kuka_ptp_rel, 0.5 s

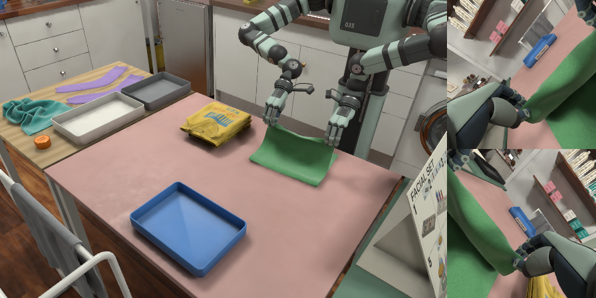R joints 54 39 105 112 34 67 -73, 520 -93 906, 25 1 -97, 96 9 25, 2, tips 13 35 102, 17 50 104, 4 50 104, -10 47 102. L joints 94 22 59 114 66 60 6, 504 109 909, 25 1 -97, -96 -8 -26, 1, tips 13 -36 102, 18 -50 105, 3 -49 105, -11 -45 102. Torso joints 801. Base. Camera 1409 408 1534, -63 -51 -59, -63 78 0

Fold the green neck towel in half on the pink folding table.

R: PTP_REL {A1 20.07, A2 -4.59, A3 -50.21, A4 1.87, A5 -61.70, A6 3.86, A7 -19.09}
R: GRIP(0.0)
R: SET_thumb({thumb_x 0.0, thumb_y 1.8, thumb_z 0.2})
L: PTP_REL {A1 -18.46, A2 1.43, A3 10.62, A4 -1.02, A5 16.52, A6 21.73, A7 7.55}
L: GRIP(0.0)
